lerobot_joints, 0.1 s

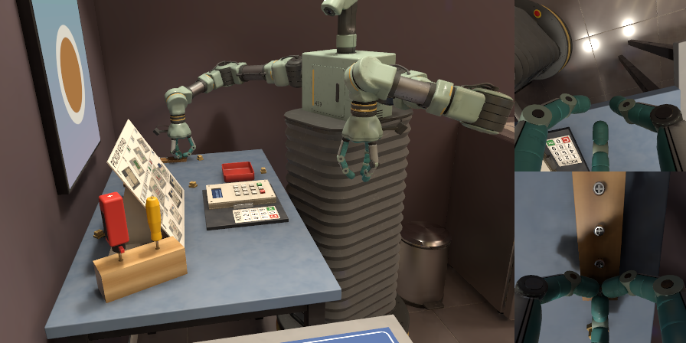R joints 76 75 -91 91 -121 91 -40, 428 -515 874, 0 0 -100, -87 -50 0, 5, tips 0 -10 133, 9 5 132, -9 5 132. L joints 82 78 -64 127 -129 133 81, 342 382 1049, 0 0 -100, 17 99 0, 25, tips 0 20 147, 18 -10 147, -18 -10 147. Torso joints 384. Base. Camera 1113 1091 1446, -51 -78 -35, -83 56 -4
{"right_j1.pos": 76.4, "right_j2.pos": 75.5, "right_j3.pos": -90.6, "right_j4.pos": 91.4, "right_j5.pos": -120.7, "right_j6.pos": 90.7, "right_j7.pos": -40.3, "right_grip.pos": 4, "right_thumb_x.pos": 0.0, "right_thumb_y.pos": -10.4, "right_thumb_z.pos": 132.5, "right_index_x.pos": 9.4, "right_index_y.pos": 5.5, "right_index_z.pos": 132.1, "right_middle_x.pos": -9.4, "right_middle_y.pos": 5.3, "right_middle_z.pos": 131.8, "left_j1.pos": 81.6, "left_j2.pos": 77.9, "left_j3.pos": -63.5, "left_j4.pos": 126.8, "left_j5.pos": -129.5, "left_j6.pos": 133.4, "left_j7.pos": 80.8, "left_grip.pos": 18, "left_thumb_x.pos": 0.0, "left_thumb_y.pos": 20.4, "left_thumb_z.pos": 147.0, "left_index_x.pos": 18.1, "left_index_y.pos": -10.4, "left_index_z.pos": 146.7, "left_middle_x.pos": -17.8, "left_middle_y.pos": -9.9, "left_middle_z.pos": 146.7, "t1.pos": 384.1, "forward.pos": 0.0, "left.pos": 0.0, "turn_left.pos": 0.0}

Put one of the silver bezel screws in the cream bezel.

{"right_j1.pos": 78.8, "right_j2.pos": 75.8, "right_j3.pos": -90.0, "right_j4.pos": 94.6, "right_j5.pos": -122.1, "right_j6.pos": 94.7, "right_j7.pos": -39.3, "right_grip.pos": 0, "right_thumb_x.pos": 0.0, "right_thumb_y.pos": -9.1, "right_thumb_z.pos": 131.7, "right_index_x.pos": 7.3, "right_index_y.pos": 4.4, "right_index_z.pos": 131.2, "right_middle_x.pos": -6.5, "right_middle_y.pos": 3.7, "right_middle_z.pos": 130.3, "left_j1.pos": 81.6, "left_j2.pos": 77.9, "left_j3.pos": -63.5, "left_j4.pos": 126.8, "left_j5.pos": -129.5, "left_j6.pos": 133.4, "left_j7.pos": 80.8, "left_grip.pos": 18, "left_thumb_x.pos": 0.0, "left_thumb_y.pos": 20.5, "left_thumb_z.pos": 147.0, "left_index_x.pos": 18.0, "left_index_y.pos": -10.4, "left_index_z.pos": 146.8, "left_middle_x.pos": -17.1, "left_middle_y.pos": -9.7, "left_middle_z.pos": 146.9, "t1.pos": 384.1, "forward.pos": 0.0, "left.pos": 0.0, "turn_left.pos": 0.0}
